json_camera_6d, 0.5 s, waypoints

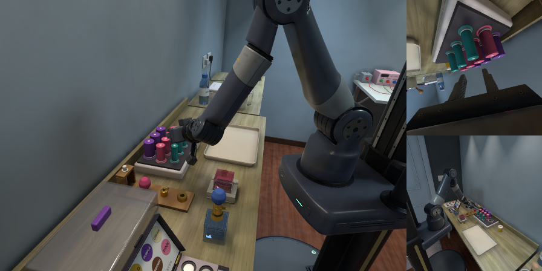R -94 -5 829, -48 4 88, -86 20 -48, 39. Base. Camera 1344, 4 -88 -48
{"arm": {"position": [-0.094, -0.005, 0.829], "rotation": [0.195, 0.979, 0.058, -0.856, 0.198, -0.477], "gripper": 0.039}, "base": [0.000, 0.000, 0.000]}

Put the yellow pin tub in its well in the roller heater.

{"arm": {"position": [-0.090, -0.066, 0.913], "rotation": [0.277, 0.919, -0.281, -0.884, 0.128, -0.450], "gripper": 0.042}, "base": [0.000, 0.000, 0.000]}
